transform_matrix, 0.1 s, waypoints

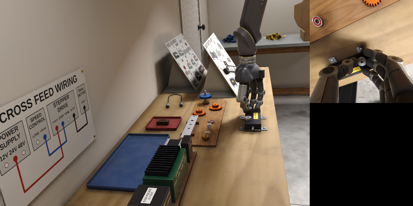R 505 -160 57, 0 0 -100, -4 -100 0, 20, tips 0 -21 176, 30 14 176, 0 22 179, -30 14 176. Base. Camera -36 990 520, 64 -70 -32, -76 -64 -11
matrix: 0.999 -0.039 0.002 0.505 -0.039 -0.999 0.001 -0.160 0.002 -0.001 -1.000 0.057; gripper: 0.020; thumb: 0.000 -0.021 0.176; index: 0.030 0.014 0.176; middle: 0.000 0.022 0.179; ring: -0.030 0.014 0.176
base: 0.000 0.000 0.000

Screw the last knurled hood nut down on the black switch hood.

matrix: 0.758 -0.652 -0.003 0.506 -0.652 -0.758 -0.003 -0.161 0.000 0.005 -1.000 0.057; gripper: 0.006; thumb: 0.000 -0.012 0.172; index: 0.030 0.015 0.176; middle: 0.000 0.013 0.176; ring: -0.030 0.016 0.176
